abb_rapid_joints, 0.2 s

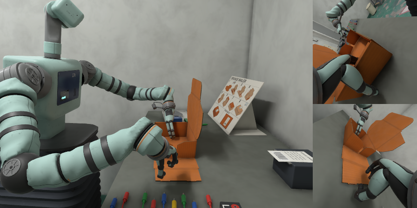R joints 31 44 -6 93 104 -87 -16, 531 -263 35, 10 15 -98, 52 83 18, 22, tips 14 15 90, 13 64 91, 5 37 62. L joints 54 44 -42 92 100 -76 -27, 537 117 24, 22 4 -98, -4 100 3, 66, tips 13 0 105, 18 -79 106, 3 -79 105. Torso joints 237. Base. Camera 540 -848 368, -8 98 -20, 100 8 0
T_ROB_R: MoveAbsJ [30.8,44.4,-5.9,92.9,103.8,-86.7,-16.1], vmax, fine, tool0;
T_ROB_R: g_MoveTo 22.2;
T_ROB_R: Set_thumb [13.7,15.4,90.3];
T_ROB_R: Set_index [13.4,63.7,91.3];
T_ROB_R: Set_middle [5.2,36.7,62.1];
T_ROB_L: MoveAbsJ [54.3,44.4,-42.4,91.9,100.2,-76.3,-26.5], vmax, fine, tool0;
T_ROB_L: g_MoveTo 66.3;
T_ROB_L: Set_thumb [12.6,0.1,104.7];
T_ROB_L: Set_index [17.7,-78.8,105.5];
T_ROB_L: Set_middle [3.5,-78.7,105.4];
Set_torso [237.3];
Set_base [0.0,0.0,0.0];

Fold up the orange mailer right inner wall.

T_ROB_R: g_MoveTo 22.6;
T_ROB_R: Set_thumb [13.6,15.8,90.4];
T_ROB_R: Set_index [12.6,64.1,91.5];
T_ROB_R: Set_middle [5.2,36.8,61.9];
T_ROB_L: MoveAbsJ [54.6,44.2,-43.3,92.2,98.8,-76.5,-24.4], vmax, fine, tool0;
T_ROB_L: g_MoveTo 75.8;
T_ROB_L: Set_thumb [12.6,6.1,104.7];
T_ROB_L: Set_index [17.7,-84.8,105.5];
T_ROB_L: Set_middle [3.5,-85.7,105.4];
